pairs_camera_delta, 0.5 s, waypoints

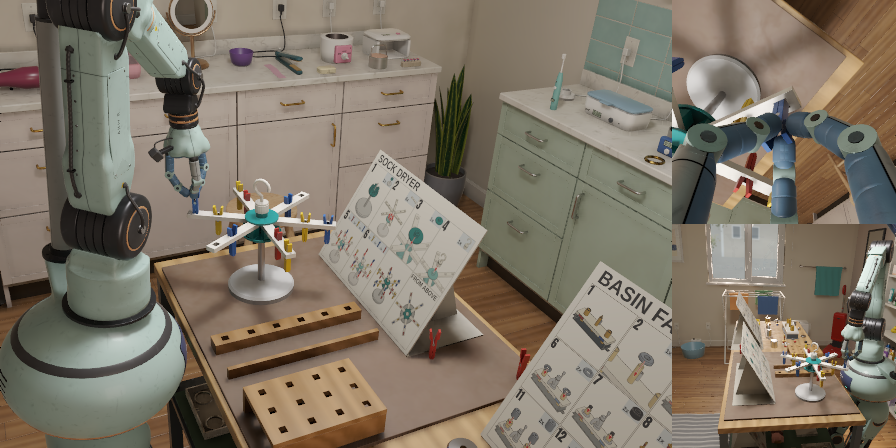R -309 -72 1494, 0 88 48, -49 -42 77, 6, tips 0 -11 147, 10 5 147, -10 6 146. Base. Camera 910, 6 -88 -48

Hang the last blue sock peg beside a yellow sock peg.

position x=-2 y=+30 z=+17 rotation rx=+0.1 ry=+0.6 rz=-0.2 grip=-6 thumb thumb_x=+0 thumb_y=+3 thumb_z=-1 index index_x=-2 index_y=-3 index_z=-1 middle middle_x=+2 middle_y=-2 middle_z=-1
